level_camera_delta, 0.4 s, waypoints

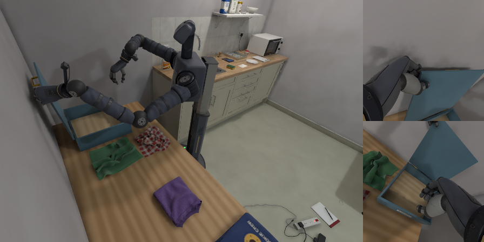R -366 536 1053, 0 100 0, -79 0 -61, 21, tips 15 29 125, 21 64 126, 4 64 125, -13 65 122, -28 67 110. L -612 459 726, -58 52 63, 78 13 61, 5, tips 16 -36 124, 22 -57 126, 4 -54 125, -12 -54 120, -28 -51 109. Base. Camera 1690, 5 62 78, 100 -9 0

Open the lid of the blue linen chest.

R499500501499500501501t500499499i500501500r500500500l500500500 L500500502499500500512t500508500i500491500m500491500r500490500l500488500
